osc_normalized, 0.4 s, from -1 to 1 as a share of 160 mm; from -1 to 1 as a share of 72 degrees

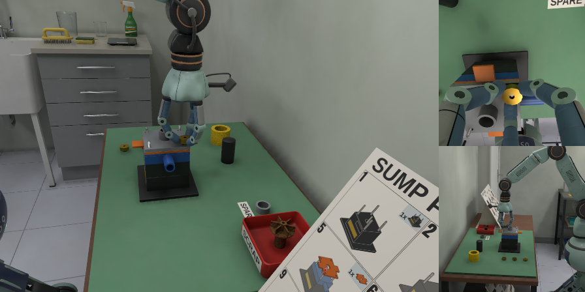R 438 1 145, 0 1 -100, -55 -83 0, 19, tips 0 -17 147, 14 9 146, -17 8 146. Base. Camera 331 -611 435, 26 86 -45, 96 -26 6

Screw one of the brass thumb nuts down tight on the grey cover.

[0.003, 0.001, 0.006, 0.004, 0.000, -0.205, 0.69, 0.000, -0.093, 0.032, 0.089, 0.030, 0.037, -0.092, 0.040, 0.039, 0.000, 0.000, 0.000]
